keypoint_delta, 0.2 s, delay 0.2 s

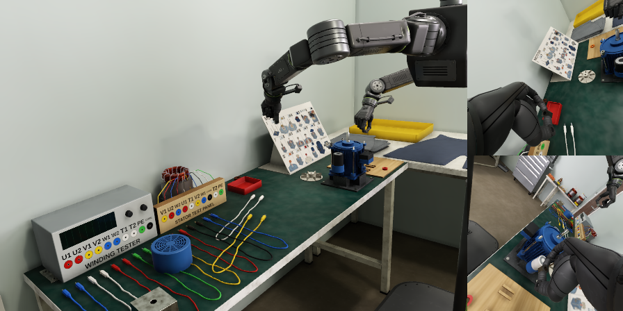R 541 437 1608, -1 100 2, -70 1 -71, 4, tips 15 26 90, 15 48 92, 6 37 53, -8 35 48, -18 34 44. L 128 306 1347, 0 100 0, 9 0 -100, 4, tips 14 -27 90, 15 -48 92, 5 -38 52, -9 -35 47, -18 -35 42. Base. Camera 627, -2 29 96, 100 8 0

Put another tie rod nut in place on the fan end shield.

R464453426494501496509501496t501507497i501493496m500500500r500500500l500500500 L500500500499500504500500495t502492496i501508496m500500501r500500500l500500500 B500500500
